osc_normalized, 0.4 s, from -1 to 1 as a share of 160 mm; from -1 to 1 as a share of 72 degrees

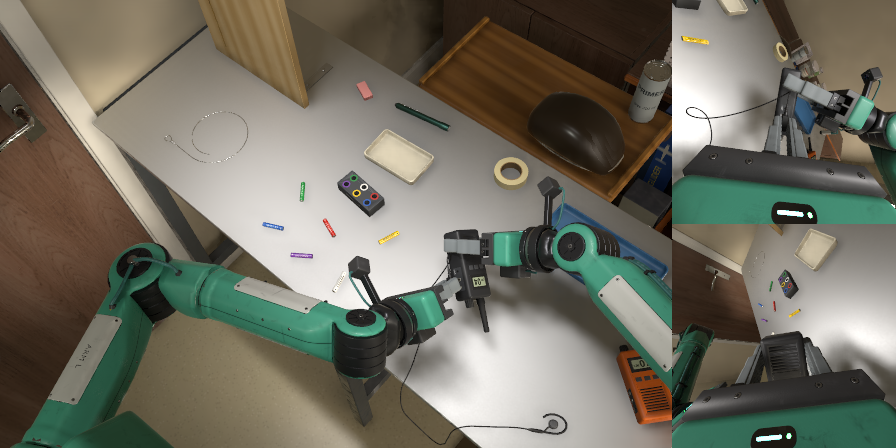R 552 -320 131, 34 76 -55, 39 -65 -65, 55. L 472 -292 145, 63 -57 -52, -11 -74 67, 9. Camera 19 -267 1149, 49 13 -86, 6 -99 -12

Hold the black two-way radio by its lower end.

[0.000, 0.000, 0.000, 0.000, 0.000, 0.000, 0.23, 0.007, -0.018, -0.017, 0.000, 0.000, 0.000, 1.00]
